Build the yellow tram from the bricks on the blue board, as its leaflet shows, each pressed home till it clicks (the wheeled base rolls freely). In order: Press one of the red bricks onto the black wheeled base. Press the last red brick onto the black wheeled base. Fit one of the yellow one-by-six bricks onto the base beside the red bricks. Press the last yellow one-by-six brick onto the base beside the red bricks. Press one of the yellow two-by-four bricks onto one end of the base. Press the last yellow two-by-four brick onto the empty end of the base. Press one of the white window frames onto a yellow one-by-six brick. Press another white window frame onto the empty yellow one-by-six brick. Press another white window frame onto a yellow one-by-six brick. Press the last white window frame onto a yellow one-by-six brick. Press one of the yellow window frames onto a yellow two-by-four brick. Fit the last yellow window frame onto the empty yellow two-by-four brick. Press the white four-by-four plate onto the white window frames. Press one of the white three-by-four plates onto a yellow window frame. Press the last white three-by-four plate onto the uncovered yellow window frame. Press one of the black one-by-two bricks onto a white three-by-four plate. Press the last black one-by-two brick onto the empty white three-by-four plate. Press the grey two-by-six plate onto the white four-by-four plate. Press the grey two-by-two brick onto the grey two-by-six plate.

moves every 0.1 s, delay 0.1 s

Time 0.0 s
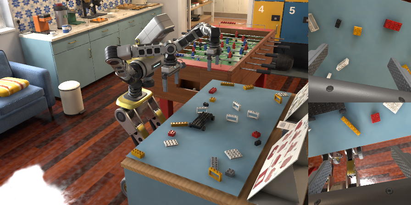C527 R512668624500600500446500416110e440619623 L581672702500600500554500584110e572629772

hold
R500497500 L500497500
R500490500e500491500 L500490500e500491500
R500482500e500482500 L500482500e500482500
R500478500e500478500 L500478500e500478500
R500478500e500479500 L500479500e500479500
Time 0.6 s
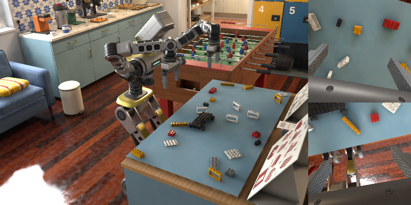C527 R512662624500600500446500416110e440615623 L581666702500600500554500584110e572625772

R500481500e500480500 L500482500e500480500
R500489500e500485499 L500488500e501485500
hold
hold
hold
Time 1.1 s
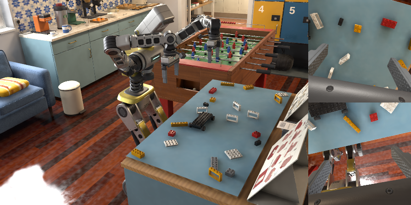C527 R512656624500600500446500416110e440606623 L581660702500600500554500584110e572616772

hold
hold
L516503491498500497500
L534506482495501493500
L549509474493502489500
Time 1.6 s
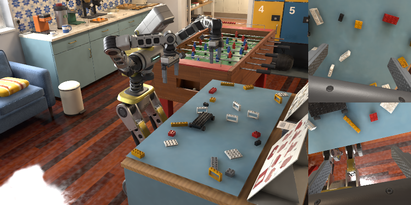C527 R512655624500600500446500416110e440606623 L586660699503600498554500584110e573617771

L559511470491502486500e504509480
L562514471489502483500e504510487
L558515478487502480500
L546514490486502479500
L531514501486502479500
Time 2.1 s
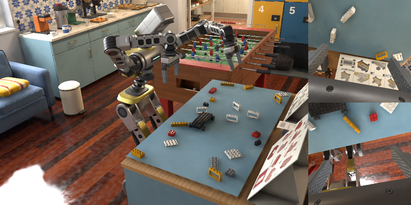C527 R512655623500600500446500416110e440607623 L616668685532592478557500582110e575623765

L516513512486503480500
L503512521486503481500
L495510522488502485500
L491507519491502489500
L494504510496501494500
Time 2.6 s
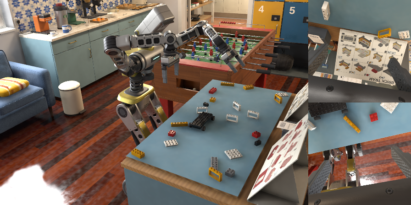C527 R512655624500600500446500416110e440607623 L621674694558569456560500580110e577629787

L498501503499500498500
hold
hold
hold
B500500495
B500500486
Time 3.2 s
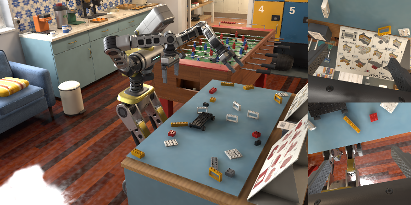C527 R512655624500600500446500416110e440607623 L620675695560566454561500579110e576631792

B500500476
L500500499 B500500467
R499500500 B500500458
L500500499 B500500449
L499500499 B500500442
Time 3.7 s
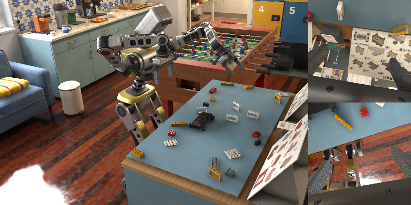C527 R500655620500600500438500422110e429607627 L615675680555566448569500573110e582630780

B500500436
R499500500 L500500500500501500500 B500500431
L500500500 B500500427
B500500424
B500500422
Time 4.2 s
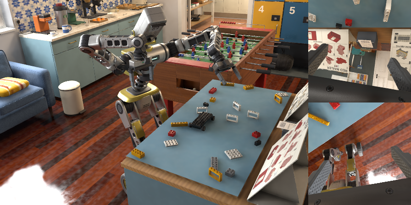C527 R471655615500600500420500440110e403607640 L597675644539566436585500552110e590631750

B500500421
B500500422
B500500424
B500500427
B500500432
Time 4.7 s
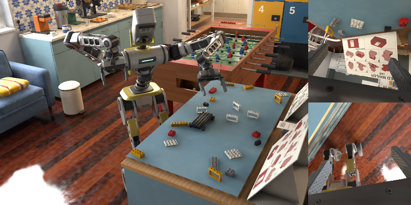C527 R436655620500600500406500466110e379607664 L565675610519566427597500525110e590631713

B500500438
B500500444
B500500451
B500500459
R501500499 B500500468
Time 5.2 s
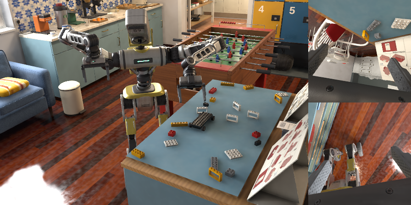C527 R411655631500600500401500489110e366607687 L534675591501566425600500502110e582631685

L501500500 B500500478
B500500488
L502500501500499500500
R501500500
hold
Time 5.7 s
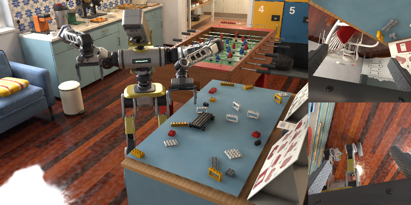C527 R404655635500600500400500497110e363607694 L524675586496566425600500495110e579631677

hold
hold
L499509504505493500460
L498518508512484501460
L496527511517477502460
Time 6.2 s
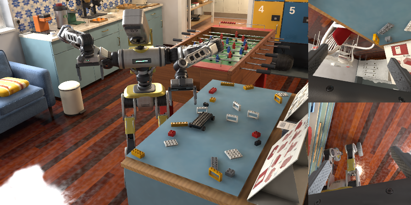C527 R404655635500600500400500496110e363607694 L524677588502570429600500503096e578630676

L494532515520472504475
L493535517521470507500
L492535518521470510500
L491535518520470512500
L489534517518470513500e485515485
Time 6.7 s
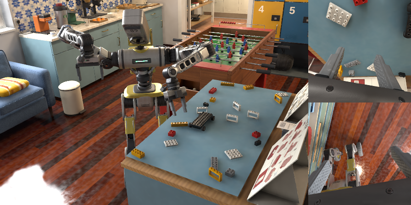C527 R404655635500600500400500496110e363607694 L521696597520593468584501555055e564631663

L488533516515472515500e493517490
L489532514513474515500
L492529510509480513500
L494525506505486509500
L497514503502493505500
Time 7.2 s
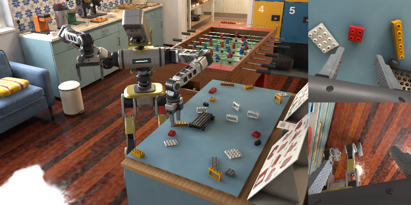C527 R404655635500600500400500496110e363607694 L515713604503600498550500587055e560641658

L499504501501498502500
hold
hold
L492512497500502500500
L486525495499503500500
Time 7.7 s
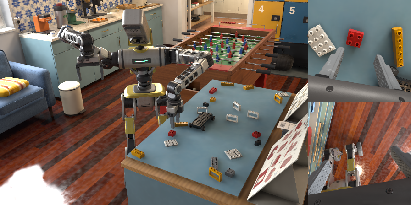C527 R404655635500600500400500496110e363607694 L514716604500600500546500589055e561644657

L488529496
L493524498500501500500
L497515499500501500500
L500507500
L500502500
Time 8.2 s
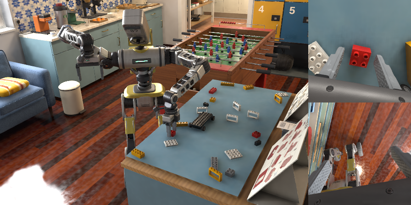C527 R404655635500600500400500496110e363607694 L510728603500600500549500587055e556650654

L500501500
L500500500500500500460
L500500500500500500460
L500500500500500500460
hold
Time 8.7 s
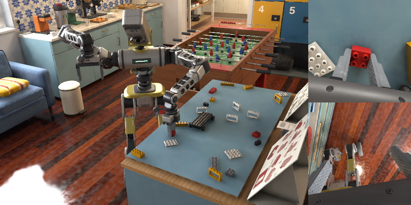C527 R404655635500600500400500496110e363607694 L510728603500600500549500587031e556651654

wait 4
L505486503
L512473506
L527471514500501500500
L541476522500502500500e537484526
L550482527501502500500e542487534
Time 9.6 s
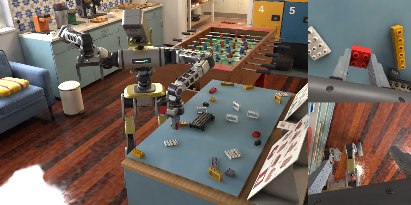C527 R404656635500600500400500496110e363607694 L518718607500600499550501587031e563646658

L554488529501502500500e541494538
L554494529
L551497527500502499500
L541500521
L528503515501501500500
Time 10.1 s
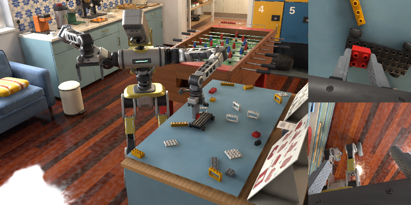C527 R404655635500600500400500496110e363607694 L547713622500600499553501585031e585644680

L514503508
hold
hold
hold
hold
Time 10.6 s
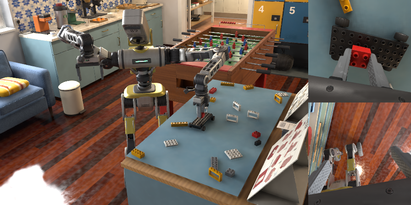C527 R404655635500600500400500496110e363607694 L552714625500600500553500585031e589645686

hold
L500500500
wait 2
L500508501500501500500
L500514502500502500500
L500512502
L500506501500501500500
L500504500
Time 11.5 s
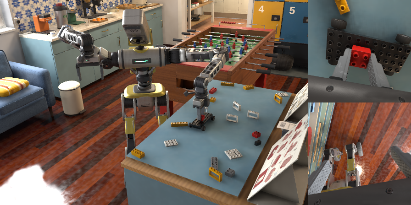C527 R404655635500600500400500496110e363607694 L552719626500600500555500584031e589647686

L500504500
L500504500
L500507501
L500510501
L500513501
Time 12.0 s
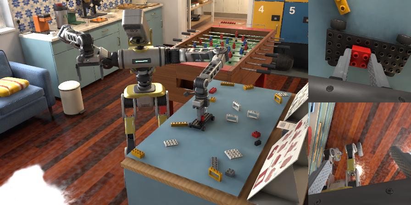C527 R404655635500600500400500496110e363607694 L552719626500600499555501583031e589647685

L501514502
hold
hold
hold
hold
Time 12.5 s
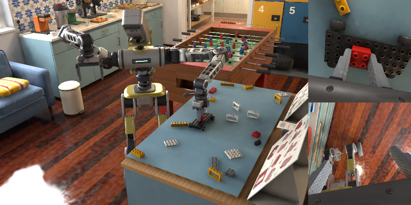C527 R404656635500600500400500496110e363607694 L552720626500600499555501583031e589648685

hold
L501505501
L501502501
L501501501
L501501501500500500510
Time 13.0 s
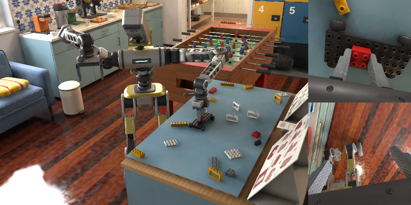C527 R404656635500600500400500496110e363607694 L552720626500600499555501583031e589648685

L501501501500500500508
hold
hold
hold
hold
L502485498501496500500e499493500
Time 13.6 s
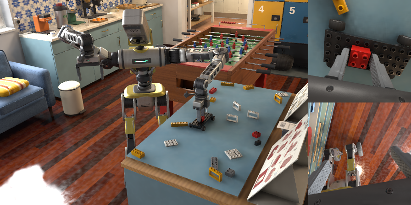C527 R404655635500600500400500496110e363607694 L552721626500600499555501583039e590648686

L507471496501491501500e500489503
L516472492501481503500e502492506
L524482489501470504517e502497505
L529491486501464505500e502500504
L530497484501463506500
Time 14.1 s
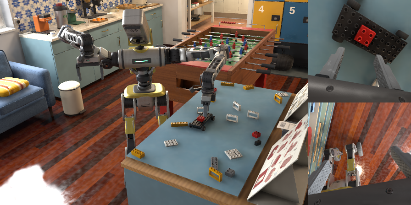C527 R404656635500600500400500496110e363607694 L560709622495600500522501598056e590644688

L531501484500463506500
L531503483499462505500
L531503483498462505500
L531502483497463505500
L532502483497463504500
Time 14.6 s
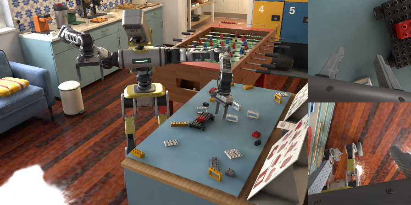C527 R404655635500600500400500496110e363607694 L577710612486599492451500587056e591647688

L533502482496462503500e499498498
L532502482495462503500e499498497
L533501482495463503500
L534502483495463502500
L534502482494462501500
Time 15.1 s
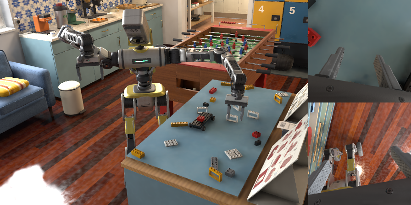C527 R404655635500600500400500496110e363607694 L596711603491597476406500533056e590647687

L534502483494462500500
L535502484495462499500
L534504485495464499500
L532505486495466498500
L525509489496473498500
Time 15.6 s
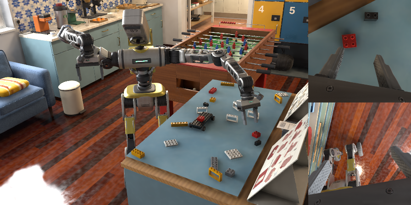C527 R404655635500600500400500496110e363607694 L615713594513593467407500463056e587649681

L517511492497481498500
L509508497499490499500
hold
hold
L500500500
hold
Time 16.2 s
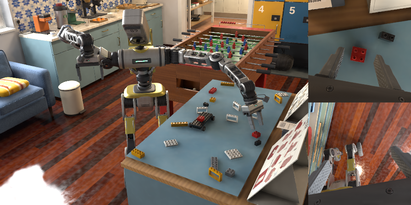C527 R404655635500600500400500496110e363607694 L621716591523592468419500442056e582652674

L500502500
L499511499
L499521499500499500500
L499524499
L500521499
L500513500
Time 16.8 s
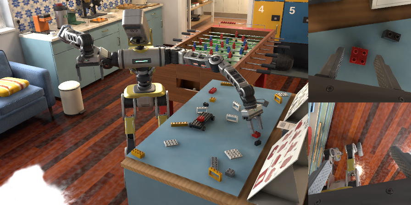C527 R404655635500600500400500496110e363607694 L621724591523592469419500441056e581656673

L499506500
L500502500
hold
hold
L500500500500500500460
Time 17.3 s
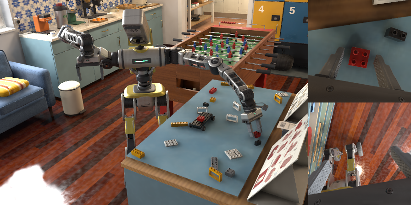C527 R404655635500600500400500496110e363607694 L621727590523592468419500441056e580658672

L500500500500500500460
L500500500500500500460
L500500500500500500490
L500500500500500500490
L500500500500500500490
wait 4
L495486504500502500500
L488474508500506500500
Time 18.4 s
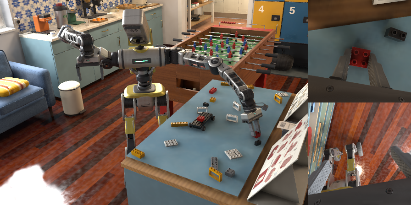C527 R404655635500600500400500496110e363607694 L621727590523592468419500441031e580658672

L478473516500513500500
L468479522500518500500
L460483527500522500500
L451487532501527501500
L446490537501530501500
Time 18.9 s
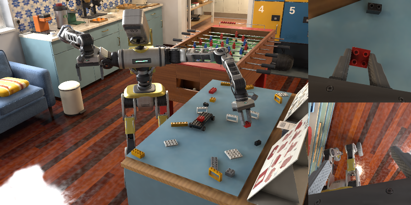C527 R404655635500600500400500496110e363607694 L607715600515592463407500465031e592648690

L444492538500531500500
L444493538500531500500
L444494539501531501500
L446498538501530501500
L450502535501528500500
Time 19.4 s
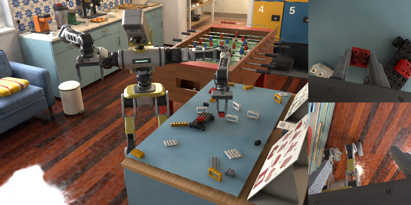C527 R404655635500600500400500496110e363607694 L577710621492592461402501521031e599653712

L460509529501523500500
L473517520501515501500
L486517511501508501500
L495508504
L499502501500501500500
